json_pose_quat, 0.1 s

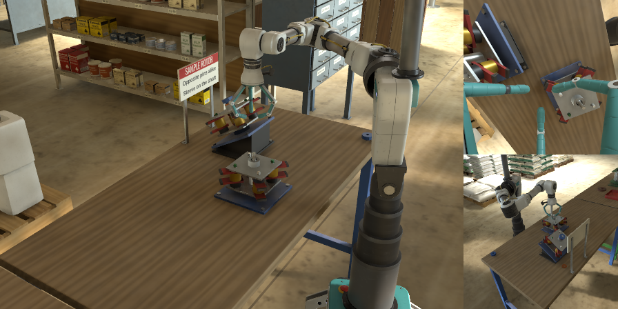R 468 -192 202, 0 1 -100, -22 98 1, 47, tips 0 -30 168, 26 15 168, -26 15 167. Base. Camera 217 1489 988, 17 -86 -48, -98 -18 -1
{"arm": {"position": [0.468, -0.192, 0.202], "rotation": [0.001, -0.109, 0.994, 0.006], "gripper": 0.047, "thumb": [0.000, -0.030, 0.168], "index": [0.026, 0.015, 0.168], "middle": [-0.026, 0.015, 0.167]}, "base": [0.000, 0.000, 0.000]}

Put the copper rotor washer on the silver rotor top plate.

{"arm": {"position": [0.484, -0.279, 0.208], "rotation": [0.000, -0.109, 0.994, 0.002], "thumb": [0.000, -0.031, 0.168]}}
